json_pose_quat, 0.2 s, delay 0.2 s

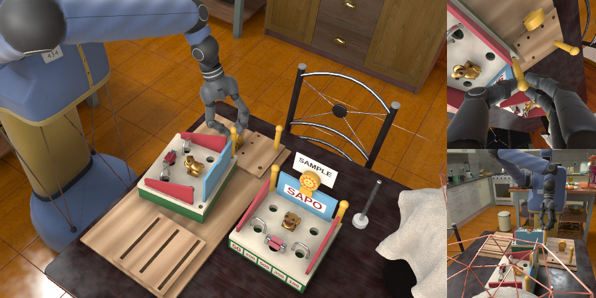R 777 60 212, 40 -2 -92, 62 74 25, 12, tips 0 -18 176, 15 16 177, -15 17 178. Base. Camera 1229 -756 1139, -34 58 -74, 84 54 3
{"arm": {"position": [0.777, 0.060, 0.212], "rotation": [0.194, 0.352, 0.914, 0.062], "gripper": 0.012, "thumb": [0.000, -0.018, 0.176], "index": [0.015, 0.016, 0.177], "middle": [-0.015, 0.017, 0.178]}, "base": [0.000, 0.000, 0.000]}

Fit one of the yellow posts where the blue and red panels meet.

{"arm": {"position": [0.777, 0.060, 0.208], "rotation": [0.194, 0.350, 0.914, 0.063], "gripper": 0.000, "thumb": [0.000, -0.007, 0.172], "index": [0.015, 0.009, 0.174], "middle": [-0.015, 0.009, 0.175]}}
